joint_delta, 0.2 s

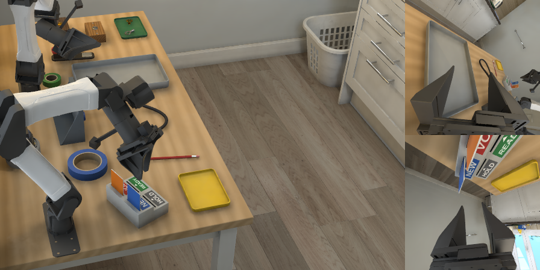R joints 15 -28 122 65 123 43, 271 -314 153, 44 -45 -78, 60 79 -12, 39. L joints -65 0 142 71 22 94, 290 379 129, 75 -58 -32, -31 -73 60, 75. Camera -40 -1562 1283, 28 74 -62, 95 -31 5

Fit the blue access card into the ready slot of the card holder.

R467519483568471624497
